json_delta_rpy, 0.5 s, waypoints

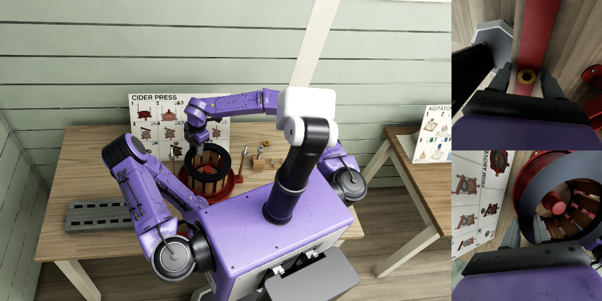R 542 -12 192, 0 0 -100, -97 -26 0, 29. L 277 101 22, 0 0 -100, 95 -32 0, 62. Base. Camera -198 320 1198, 53 -34 -78, -43 -90 9

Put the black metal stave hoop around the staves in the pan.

{"right": {"position": {"x": -0.2, "y": 0.1, "z": -1.2}, "rotation": {"roll": -0.1, "pitch": 0.0, "yaw": 0.0}, "grip": 0.47}, "left": {"position": {"x": 0.0, "y": -0.3, "z": -5.3}, "rotation": {"roll": -0.1, "pitch": -0.1, "yaw": 0.4}, "grip": 0.23}, "base": {"forward": 0.0, "left": 0.0, "turn_left": 0.1}}
